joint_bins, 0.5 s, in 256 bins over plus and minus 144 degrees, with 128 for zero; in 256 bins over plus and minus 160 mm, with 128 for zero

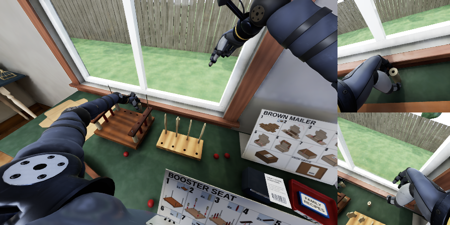R joints 104 11 -75 69 76 -71 61, 646 73 491, -1 38 -92, 99 11 3, 25, tips 15 19 124, 15 74 125, 6 43 74, -10 40 66, -22 39 60. L joints 53 54 -70 42 114 -29 -8, 646 529 54, 16 -35 -92, -94 -35 -3, 25, tips 15 -19 124, 15 -75 125, 6 -44 75, -10 -40 66, -22 -39 60. Torso joints 727. Base. Head 24 46. Camera 124 34 680, 64 29 -71, 41 -91 0

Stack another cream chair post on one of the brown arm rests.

128 128 128 128 128 128 128 67 128 128 128 128 128 128 128 128 128 128 128 128 128 128 128 128 128 128 128 128 128 128 40 128 122 128 128 134 128 128 128 128 128 128 128 128 128 128 128 128 128 128 128 128
